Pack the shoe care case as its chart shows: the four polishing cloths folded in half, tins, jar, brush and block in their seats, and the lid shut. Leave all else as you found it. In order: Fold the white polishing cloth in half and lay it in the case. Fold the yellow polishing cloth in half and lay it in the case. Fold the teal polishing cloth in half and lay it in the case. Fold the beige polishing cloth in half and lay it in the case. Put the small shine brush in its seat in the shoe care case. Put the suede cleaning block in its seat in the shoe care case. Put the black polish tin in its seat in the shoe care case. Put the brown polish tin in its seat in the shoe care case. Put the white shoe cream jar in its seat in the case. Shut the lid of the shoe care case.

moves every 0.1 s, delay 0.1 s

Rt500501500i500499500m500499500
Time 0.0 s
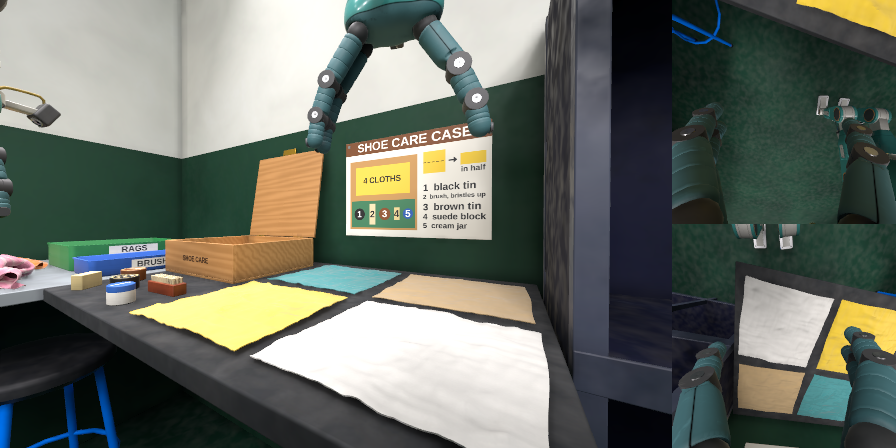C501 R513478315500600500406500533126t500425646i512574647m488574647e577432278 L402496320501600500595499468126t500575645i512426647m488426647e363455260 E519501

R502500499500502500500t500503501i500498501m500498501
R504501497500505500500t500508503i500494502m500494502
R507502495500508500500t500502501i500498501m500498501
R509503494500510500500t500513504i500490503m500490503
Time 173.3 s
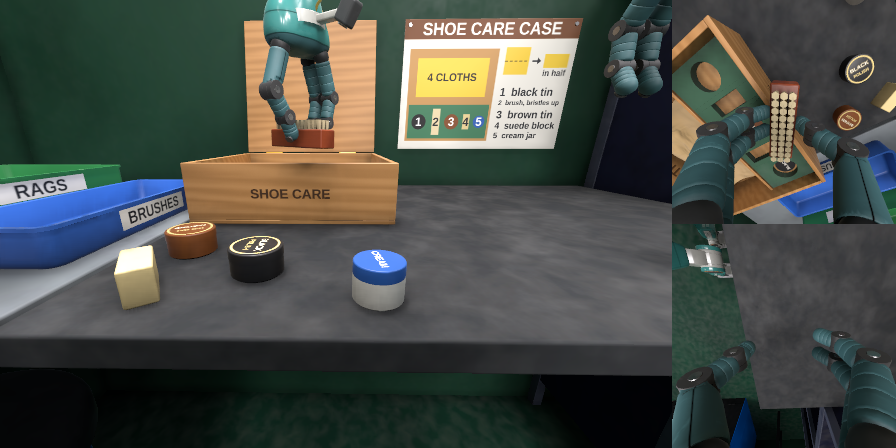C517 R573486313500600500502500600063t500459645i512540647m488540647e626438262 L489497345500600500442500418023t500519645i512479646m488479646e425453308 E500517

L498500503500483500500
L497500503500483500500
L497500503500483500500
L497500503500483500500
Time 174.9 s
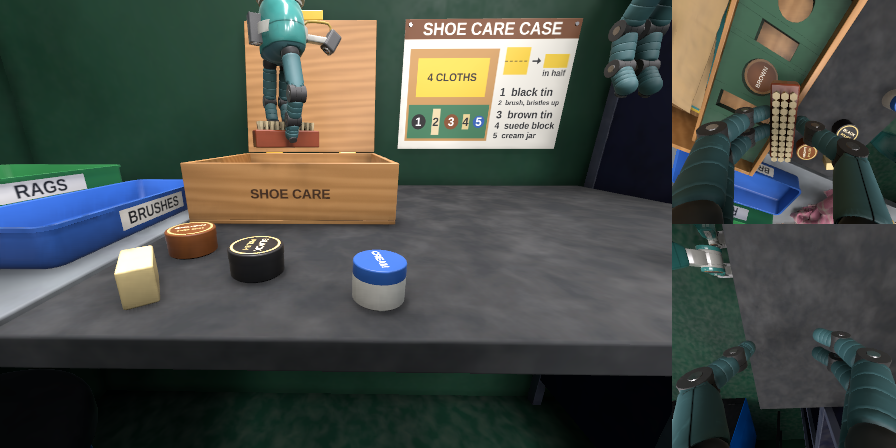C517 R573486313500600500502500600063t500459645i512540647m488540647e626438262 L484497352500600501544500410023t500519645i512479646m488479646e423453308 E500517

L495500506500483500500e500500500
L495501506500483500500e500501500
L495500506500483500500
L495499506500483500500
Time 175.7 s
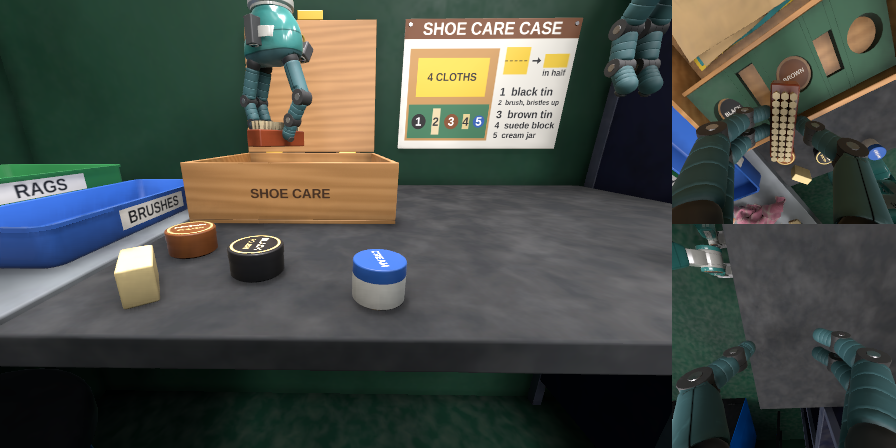C517 R573486313500600500502500600063t500459645i512540647m488540647e626438262 L479497357500600500584500445023t500519645i512479646m488479646e424451308 E500517

L495499506500483500500
L495499506500483499500
L495501507500483499500
L495504507500484500500
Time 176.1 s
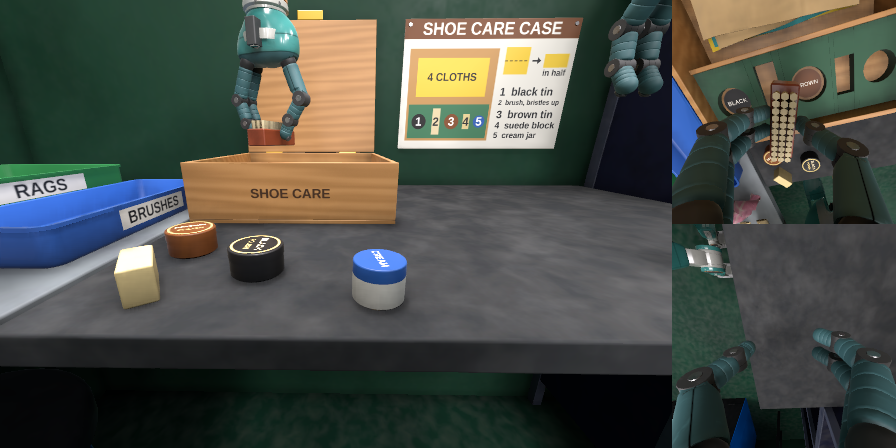C517 R573486313500600500502500600063t500459645i512540647m488540647e626438262 L477497360500600500595500469023t500519645i512479646m488479646e424451308 E500517

L494511508500485500500
L494517508500487500500
L495518507500490500500
L497514505500494500500
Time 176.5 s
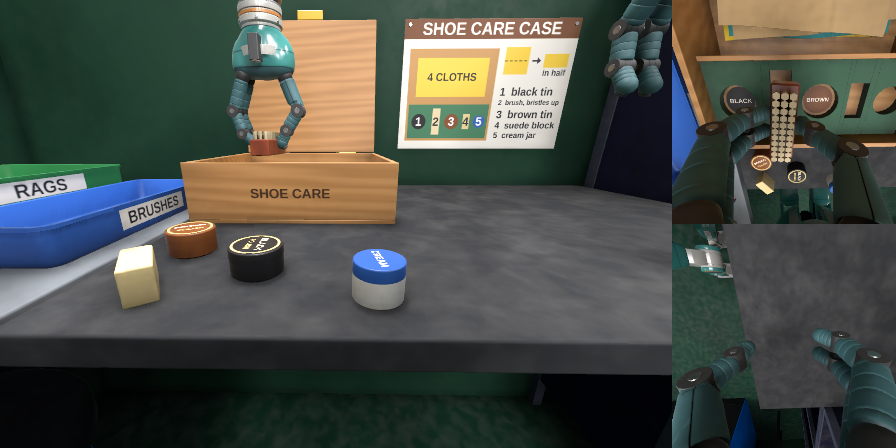C517 R573486313500600500502500600063t500459645i512540647m488540647e626438262 L475502364500600500600500492023t500519645i512479646m488479646e424453308 E500517

L498508503501497500500
hold
hold
hold
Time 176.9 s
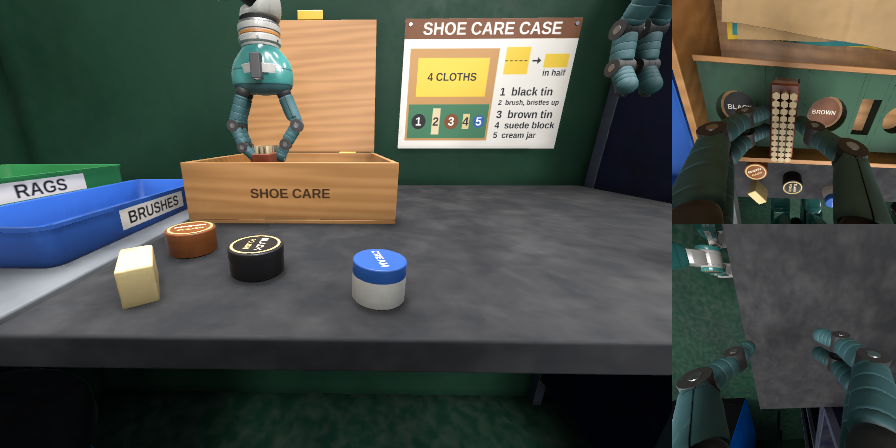C517 R573486313500600500502500600063t500459645i512540647m488540647e626438262 L474506365500600501600500498023t500519645i512479646m488479646e424455308 E500517

hold
L500500500
L501501500499500500500
L501503500
L501504500
L501504500500500501500
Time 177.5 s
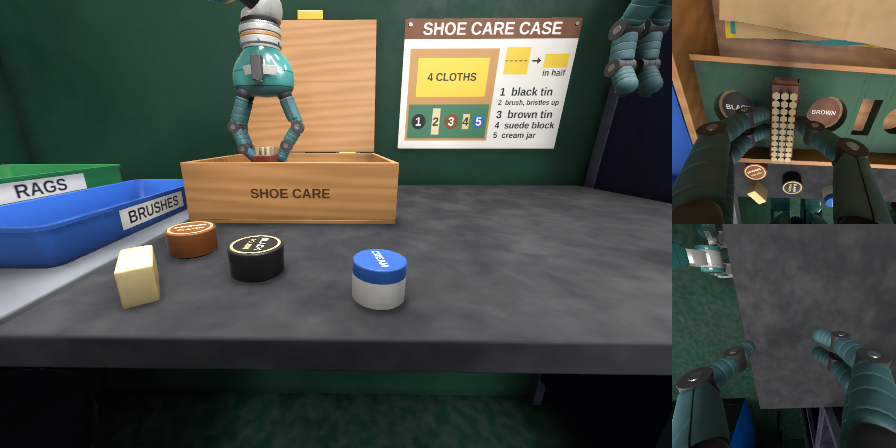C517 R573486313500600500502500600063t500459645i512540647m488540647e626438262 L474506365500600500600500498023t500519645i512479646m488479646e424456309 E500517

L501504499
L500504500
L499505500499500500500
L500505500
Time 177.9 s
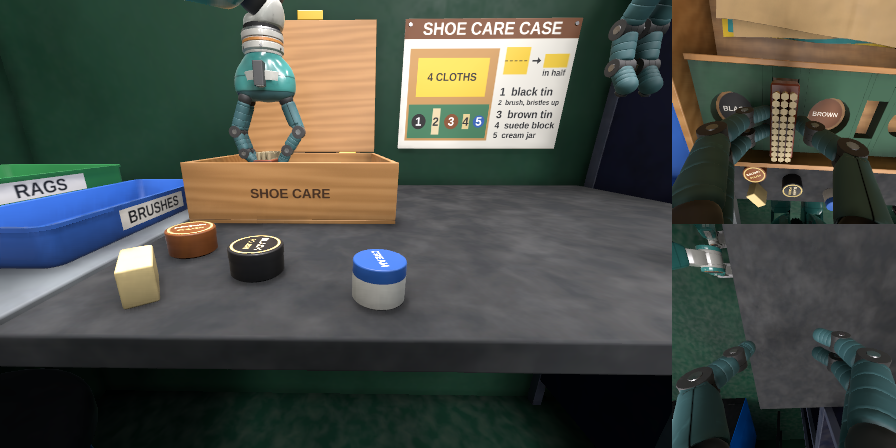C517 R573486313500600500502500600063t500459645i512540647m488540647e626438262 L474508365500600500600500498023t500519645i512479646m488479646e424456309 E500517

L500504500
L500504500
L500504500
L500499500
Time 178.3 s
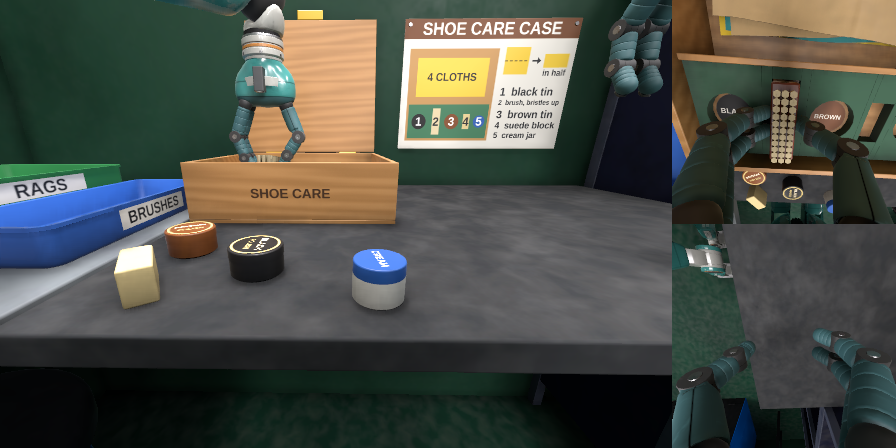C517 R573486313500600500502500600063t500459645i512540647m488540647e626438262 L474510365500600499600500498023t500519645i512479646m488479646e425457309 E500517

hold
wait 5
L501500500
L501500501501500500500
hold
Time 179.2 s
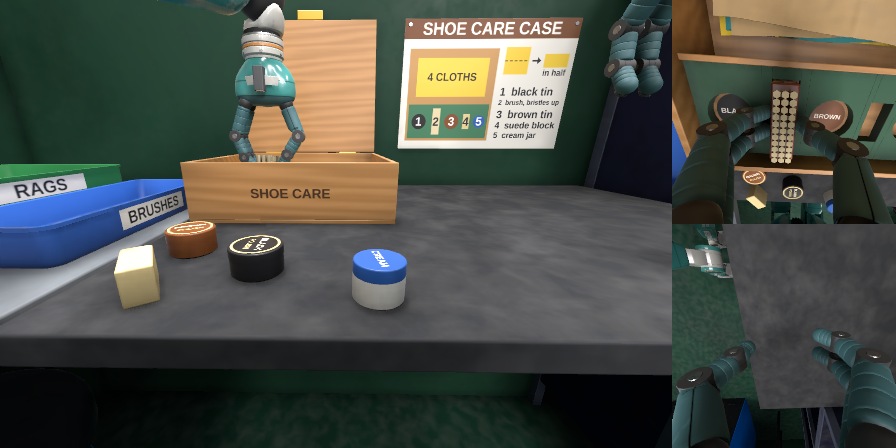C517 R573486313500600500502500600063t500459645i512540647m488540647e626438262 L474510365500600499600500498023t500520645i512479646m488479646e425457309 E500517

L500500501
hold
L500501500
L500502500
L500503500
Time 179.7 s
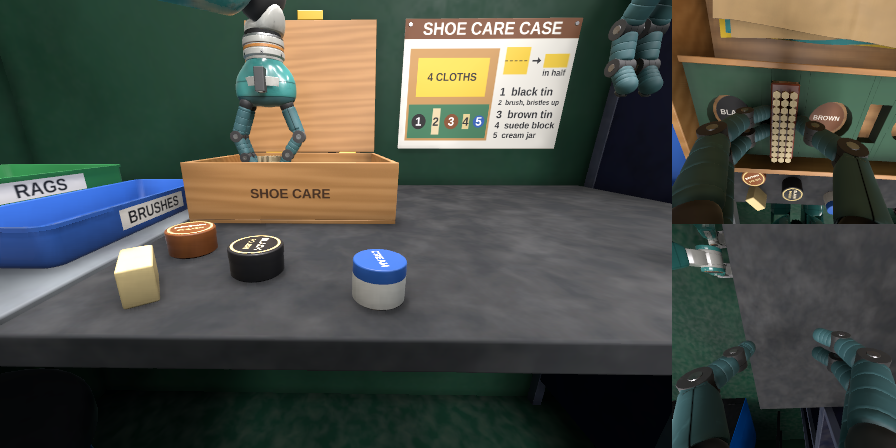C517 R573486313500600500502500600063t500459645i512540647m488540647e626438262 L475510365500600500600500498023t500520646i512479646m488479646e425457309 E500517

L500503500
L500500500
hold
hold
hold
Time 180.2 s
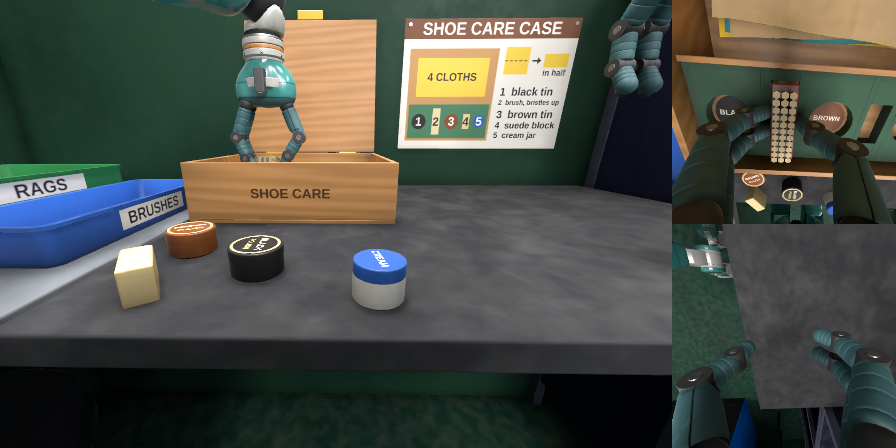C517 R573486313500600500502500600063t500459645i512540647m488540647e626438262 L475510365500600500600500498023t500519645i512479646m488479646e425458309 E500517

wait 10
Lt500491497i500506499m500506499
Lt500497499i500502500m500502500
Lt500501500i500499500m500499500
L500499500t500502500i500498500m500499500
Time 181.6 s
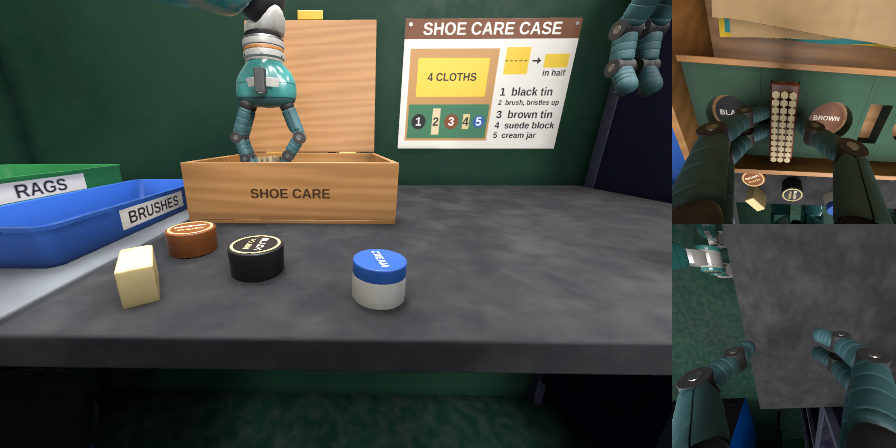C517 R573486313500600500502500600063t500459645i512540647m488540647e626438262 L475510365500600500600500498024t500520645i512478647m488478647e425458309 E500517

Lt500500499i500501499m500501499
L500499500t500501500i500500499m500500499
L500497500499501500500t500503500i500497500m500497500
L500493500t500509500i500493500m500492500
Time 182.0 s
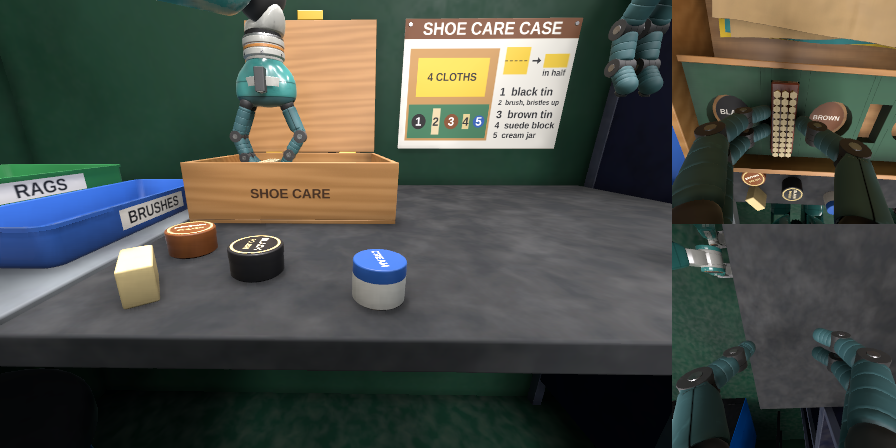C517 R573486313500600500502500600063t500459645i512540647m488540647e626438262 L474510365500600500600500497027t500522645i512478646m488477646e425457309 E500517

L500490500500500500500t500506500i500496500m500496500
L500488499t500506500i500496500m500496500
L499487499i500497500m500498500
L500489500
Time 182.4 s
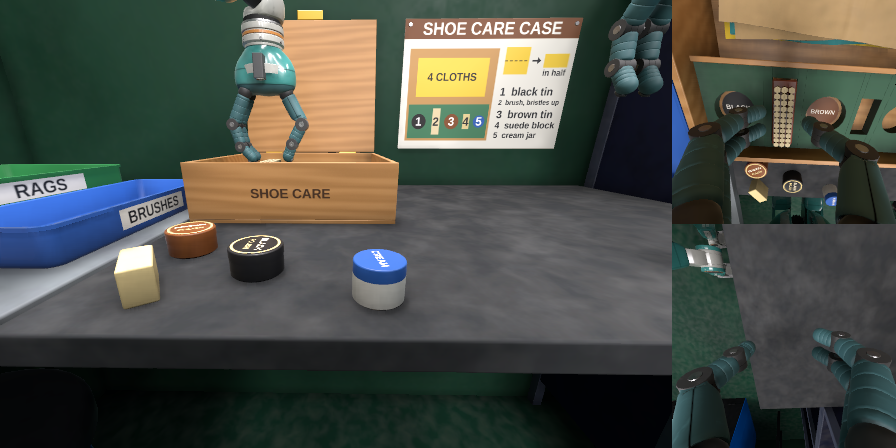C517 R573486313500600500502500600063t500459645i512540647m488540647e626438262 L475505365500600499600500497040t500529645i512472646m488472646e426455309 E500517

L500492500
L500496500t500501500
hold
hold
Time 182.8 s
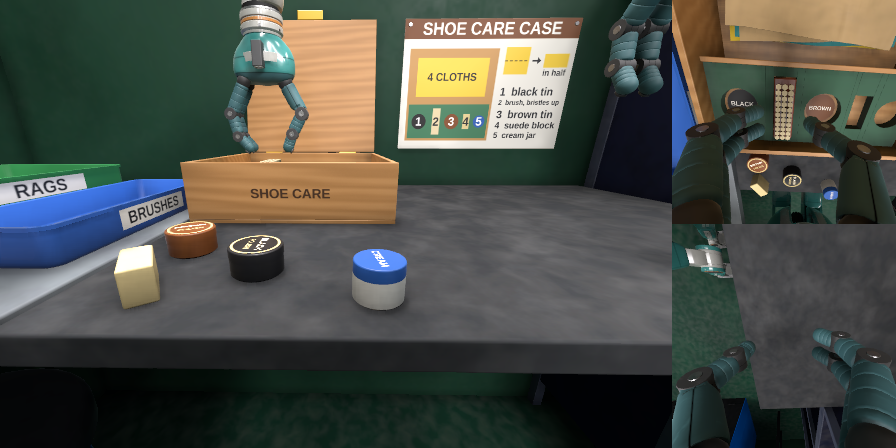C517 R573486313500600500502500600063t500459645i512540647m488540647e626438262 L474502365500600499600500497043t500531645i512470646m488471646e426454309 E500517

L499497494500498500500
L498494487500497500500
L497492481500495499500
L496492476500494499500
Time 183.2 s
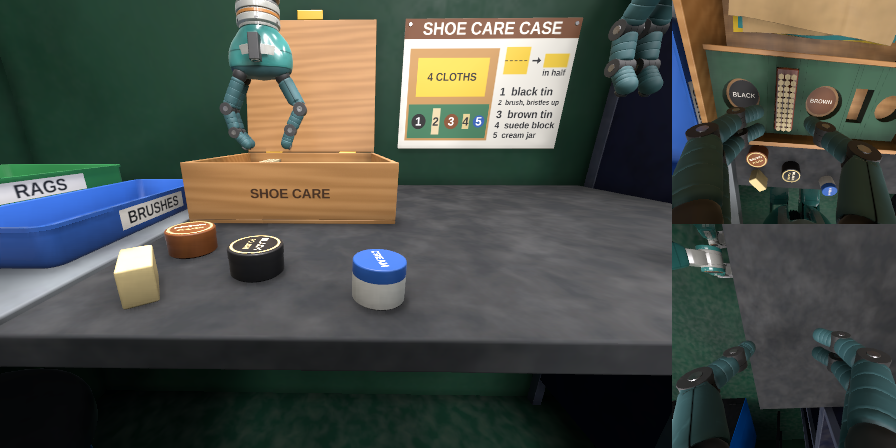C517 R573486313500600500502500600063t500459645i512540647m488540647e626438262 L474500361500600500600500500043t500531645i512470646m488471646e423453308 E500517

L495494472500493500500
L494498469500492500500
L493500468500491500500
L492501468500490500500
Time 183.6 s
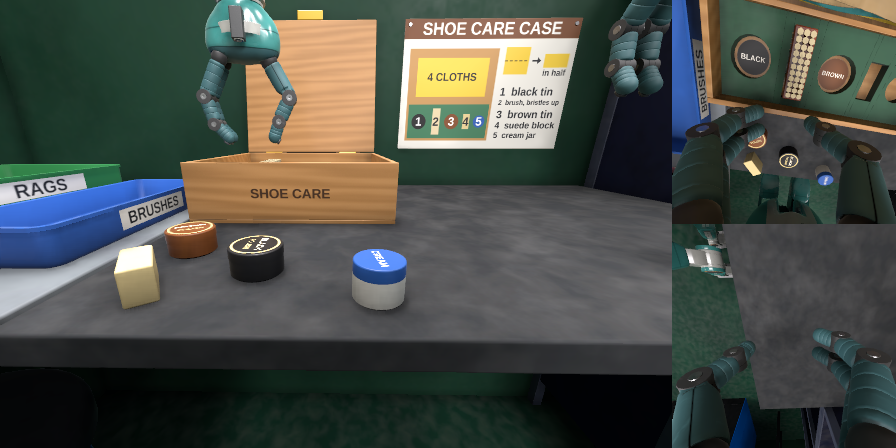C517 R573486313500600500502500600063t500459645i512540647m488540647e626438262 L471498349500600500599500512043t500531645i512470646m488471646e412451304 E500517

L492502468499491500500
L491503468499491500500
L490504468499491500500
L491505468499491500500e480496487
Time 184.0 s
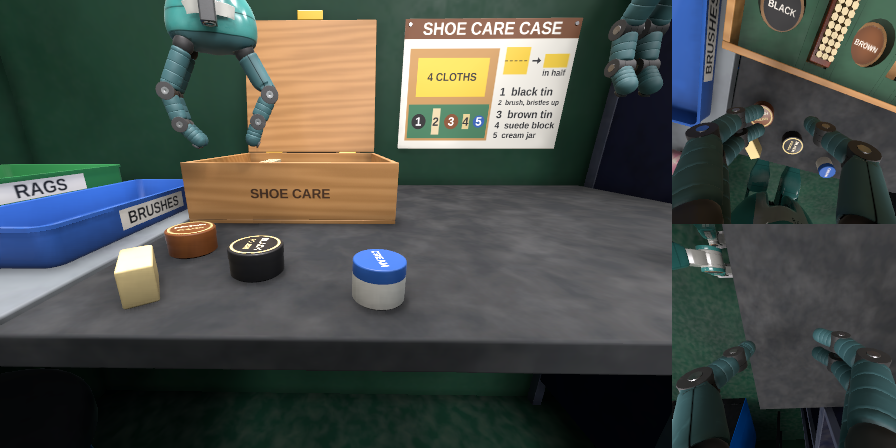C517 R573486313500600500502500600063t500459645i512540647m488540647e626438262 L467499334500600501596500526043t500531645i512470646m488471646e402451299 E500517

L492505468500491500500
L492505469500491500500
L493506470499491499500
L494508471499491499500
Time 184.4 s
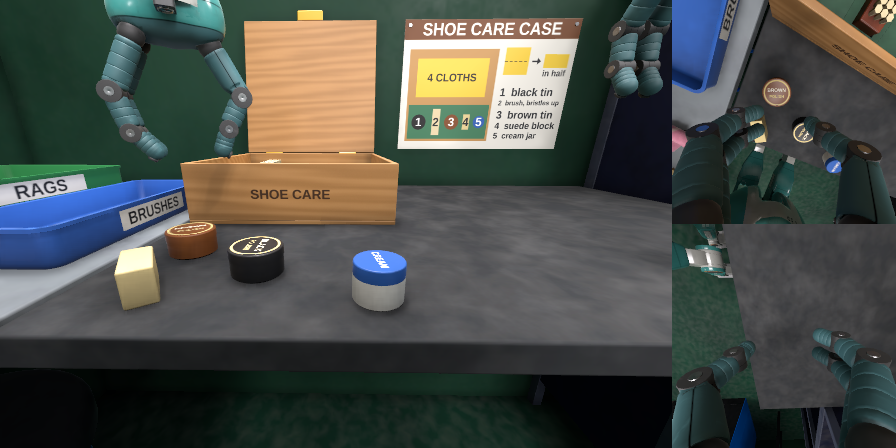C517 R573486313500600500502500600063t500459645i512540647m488540647e626438262 L463502320500600501592500540043t500531645i512470646m488471646e393450294 E500517

L494511472499493500500
L495513474500494500500
L496517476500495500500
L497519479499495500500
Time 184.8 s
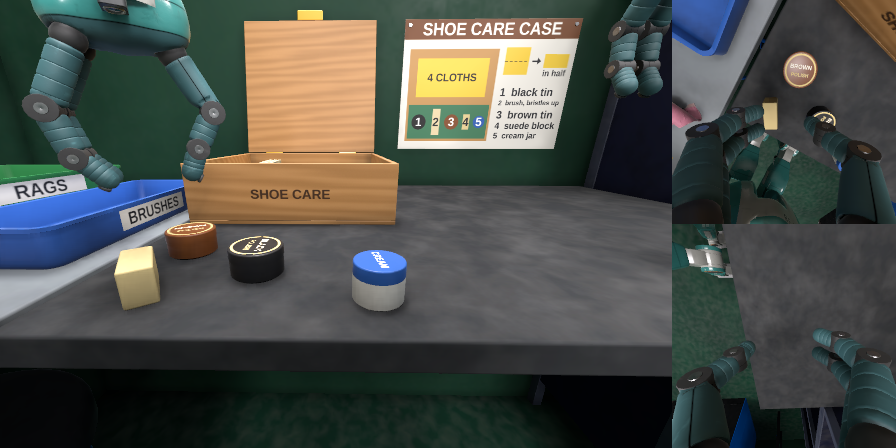C517 R573486313500600500502500600063t500459645i512540647m488540647e626438262 L460507308500600501587499549043t500531645i512470646m488471646e387451289 E500517

L498517484499496500500
L499512489500498500500
L499506494500499500500
Le500498499
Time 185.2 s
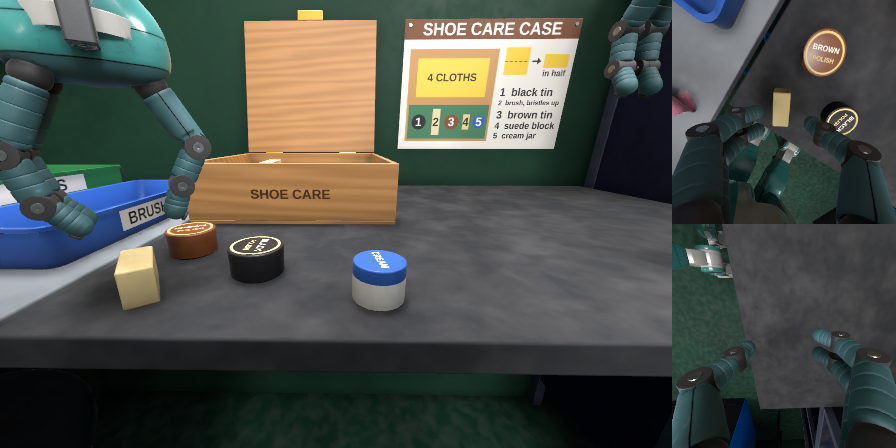C517 R573486313500600500502500600063t500459645i512540647m488540647e626438262 L460514301500600500584500554043t500531645i512470646m488471646e385454288 E500517

L500501500
hold
hold
L500501500
L499503500t500499500
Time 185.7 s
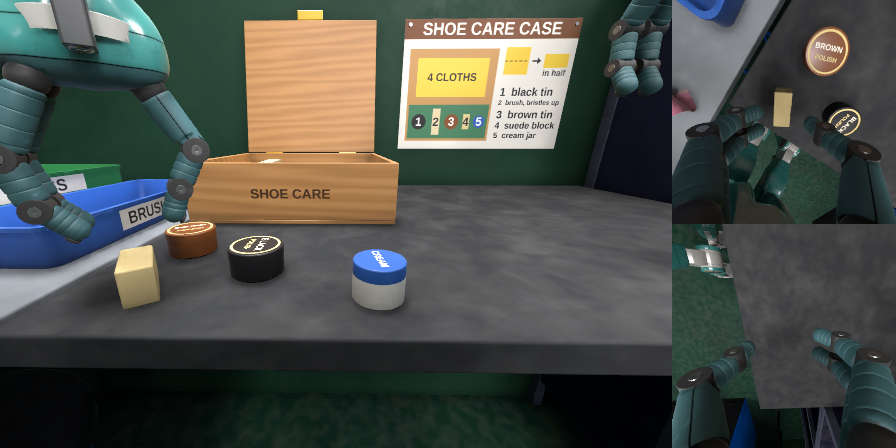C517 R573486313500600500502500600063t500459645i512540647m488540647e626438262 L459514301500600500584500554043t500531645i512470646m488471646e385453287 E500517

L499505500t500496499i500502500m500502500
L499506499t500499500i500499500m500499500
L500506499i500501500m500500501
L500506499
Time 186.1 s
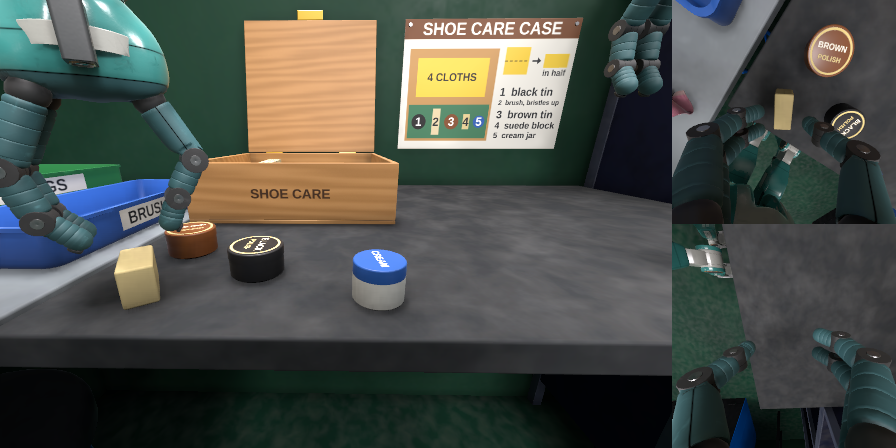C517 R573486313500600500502500600063t500459645i512540647m488540647e626438262 L459516301500600500584500554041t500529645i512471646m488471646e385454287 E500517

L500506500
L500505500m500501500
L500505500t500499500i500499500
L500506500t500500501i500500501
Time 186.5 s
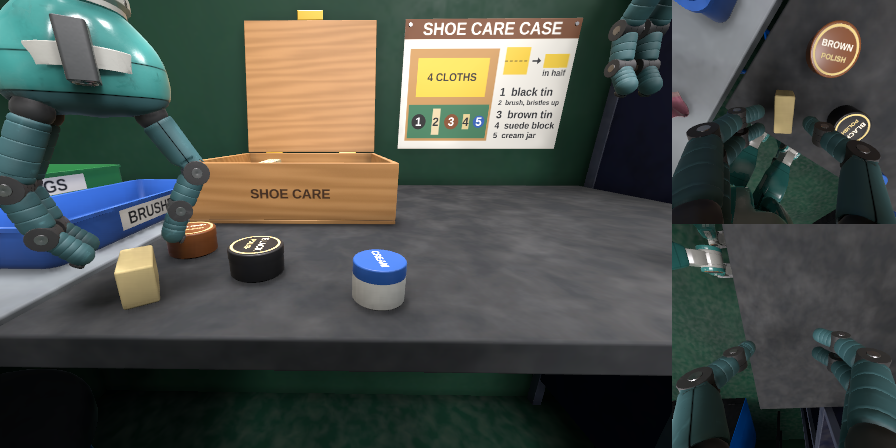C517 R573486313500600500502500600063t500459645i512540647m488540647e626438262 L459518301500600500584500554041t500530645i512471646m488471647e385455287 E500517

L500506500t500500501
L500505500t500500499i500501501
L500505500500501501500t500500499i500501500
L500506500
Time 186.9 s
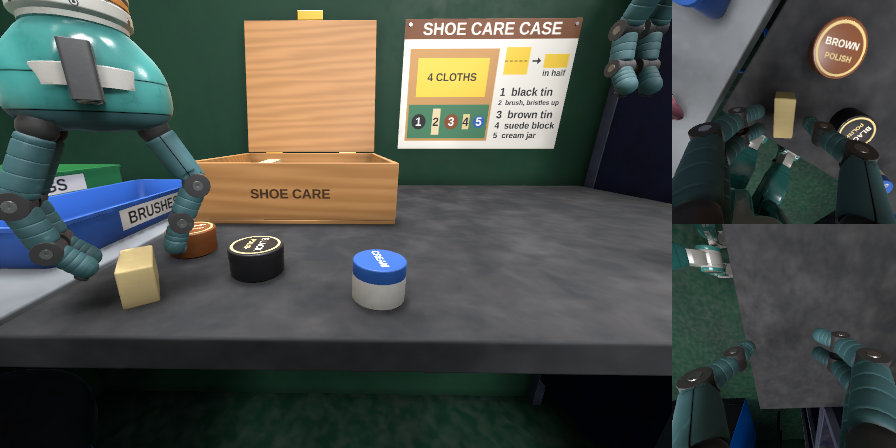C517 R573486313500600500502500600063t500459645i512540647m488540647e626438262 L459521301500600500584500554041t500529645i512471647m488471647e385457288 E500517

L500506501500500500500
L499506501
L499505500
L500504499
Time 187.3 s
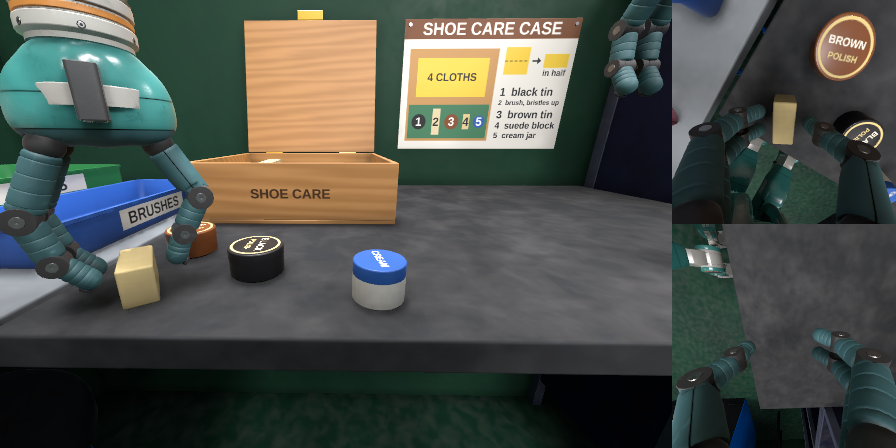C517 R573486313500600500502500600063t500459645i512540647m488540647e626438262 L459524301500600500585500553041t500529645i512472647m488471647e385458288 E500517

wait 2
Li500501500m500502500
Lt500496501i500506500m500506500
L500500501
Lt500495500i500506500m500506500
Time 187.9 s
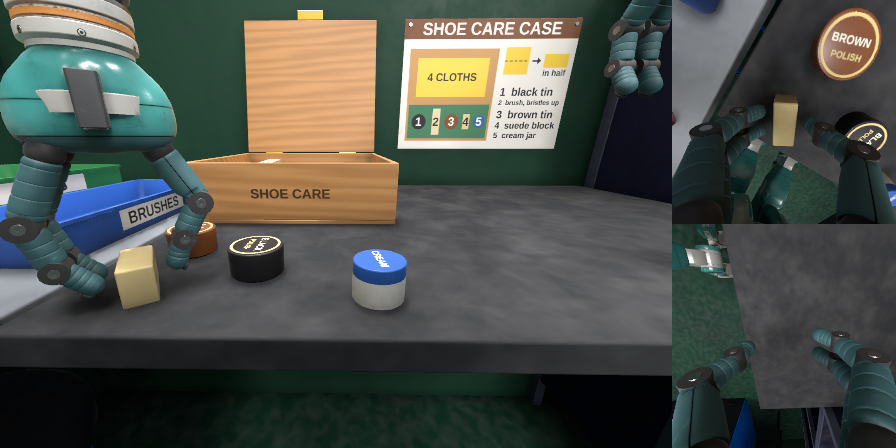C517 R573486313500600500502500600063t500459645i512540647m488540647e626438262 L459524301500600500585500553039t500529645i512473647m488473647e385459288 E500517

Lt500494500i500506500m500506500
Lt500494500i500506500m500506500
Lt500494500i500506500m500506500
Lt500494500i500506500m500506500
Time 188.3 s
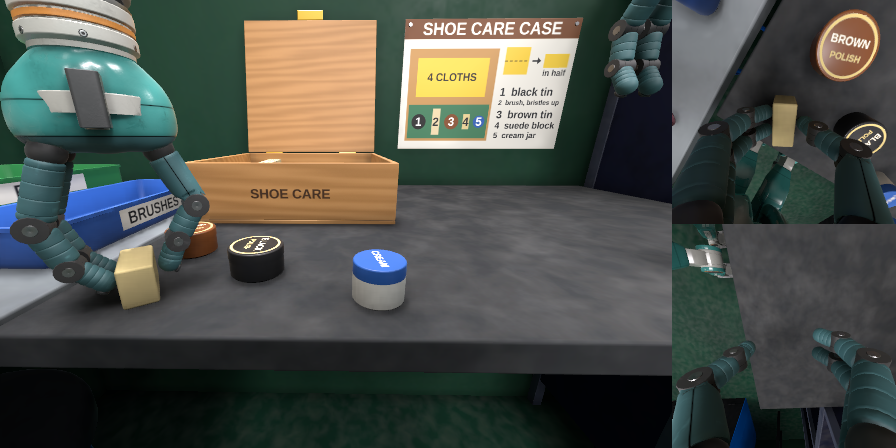C517 R573486313500600500502500600063t500459645i512540647m488540647e626438262 L459524301500600500585500553024t500522646i512480647m488480647e385459288 E500517

Lt500498499i500502499m500502499
Lt500495498i500503498m500504498
Lt500492496i500506497m500506497
Lt500490496i500507497m500507497
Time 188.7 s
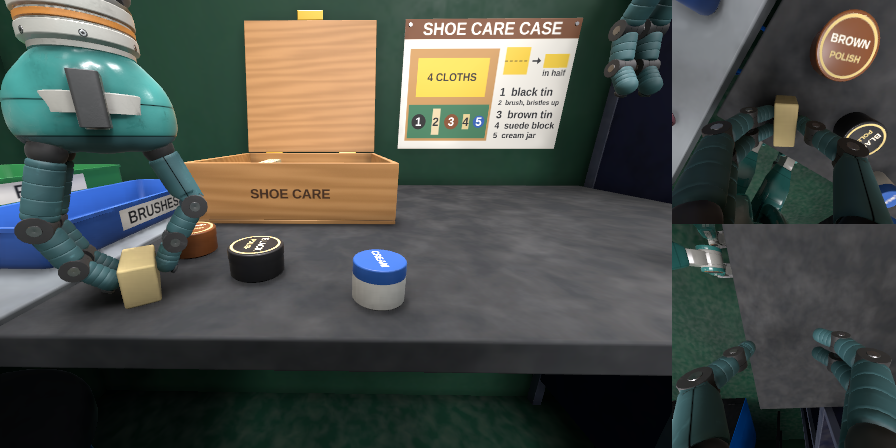C517 R573486313500600500502500600063t500459645i512540647m488540647e626438262 L459524301500600500585500553020t500520646i512483647m488483647e385459288 E500517

Li500507498
hold
hold
hold
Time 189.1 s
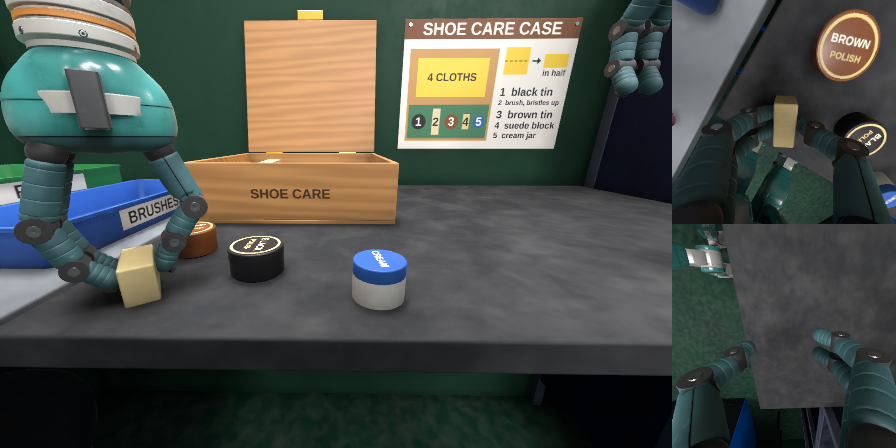C517 R573486313500600500502500600063t500459645i512540647m488540647e626438262 L459524301500600500585500553019t500519645i512483646m488483646e385459288 E500517

L500493500
L500485500
L500479500e499487497
L501476501e501486498
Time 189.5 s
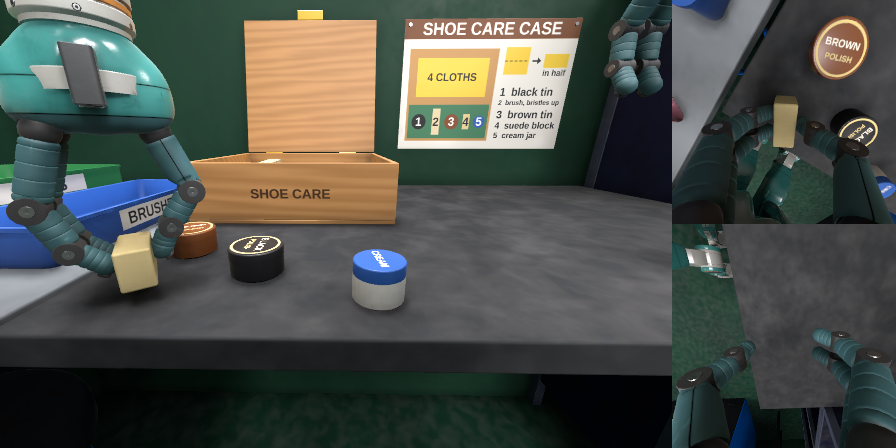C517 R573486313500600500502500600063t500459645i512540647m488540647e626438262 L459520301500600500585500553019t500519645i512483646m488483646e385457288 E500517

L504475504500502500500e505486501
L506475507500504500500e506488503
L510476512499505500500
L513477518500506500500
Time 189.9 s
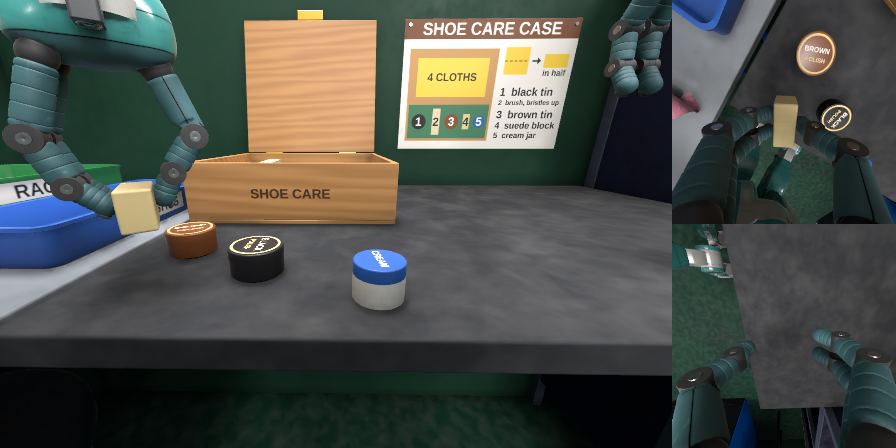C517 R573486313500600500502500600063t500459645i512540647m488540647e626438262 L461509303500600500587500550019t500519645i512483646m488483646e386451288 E500517

L516479522500506500500
L518480524500506500500
L518484526500506500500
L518487527500506500500
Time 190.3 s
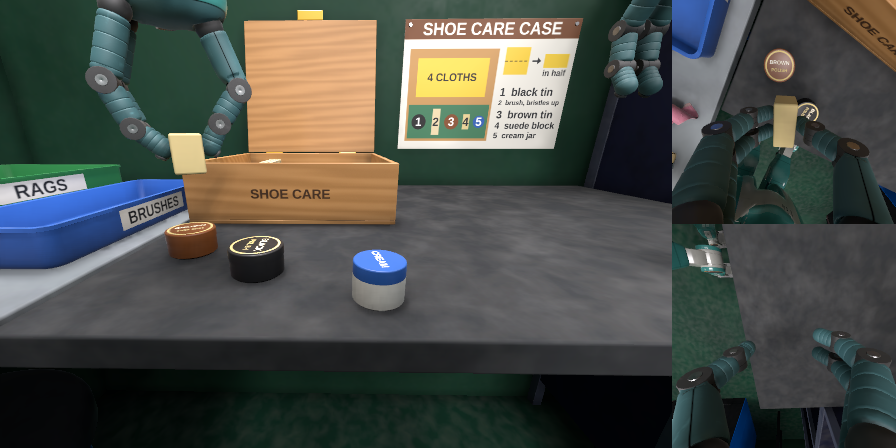C517 R573486313500600500502500600063t500459645i512540647m488540647e626438262 L468500313500600500591500542019t500519645i512483646m488483646e394449294 E500517

L518492526500506500500
L518496525501506500500
L518498525501507500500
L518498525500507500500
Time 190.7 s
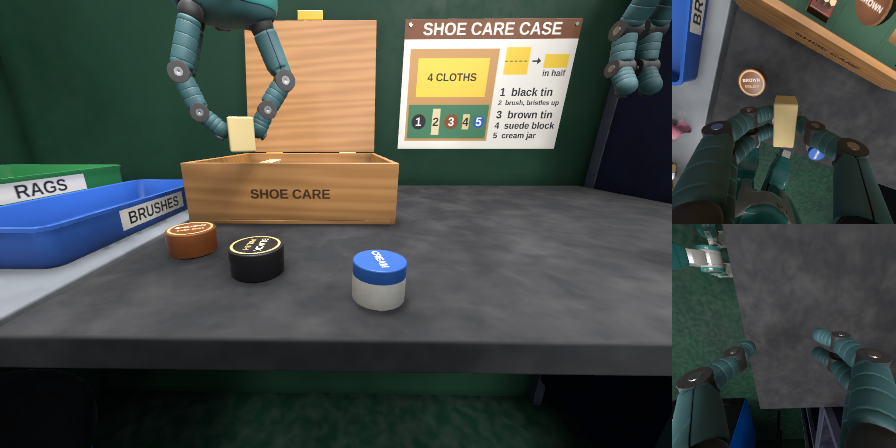C517 R573486313500600500502500600063t500459645i512540647m488540647e626438262 L477497325500600499595500533019t500519645i512483646m488483646e405449300 E500517

L519499527500507500500
L520499528501507500500
L520499527501507500500
L519498527501507500500
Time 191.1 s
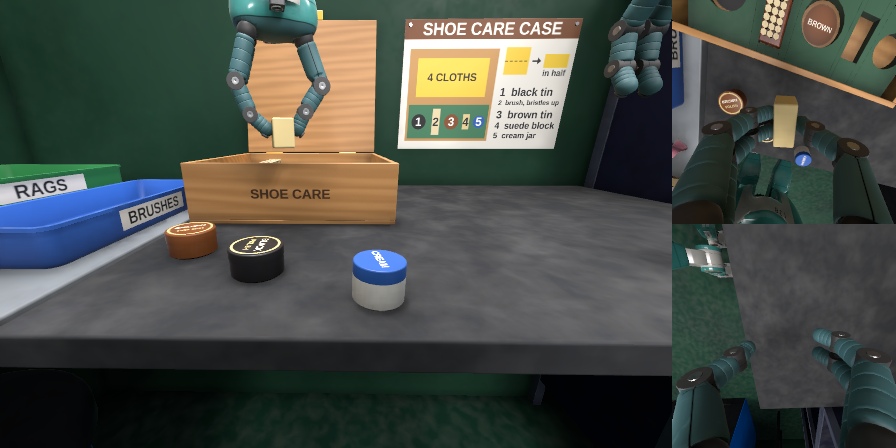C517 R573486313500600500502500600063t500459645i512540647m488540647e626438262 L485496337500600499598501522019t500519645i512483646m488483646e416450305 E500517

L519499527501508500500
L518500527501508500500
L517500526500507499500
L516499525500507499500
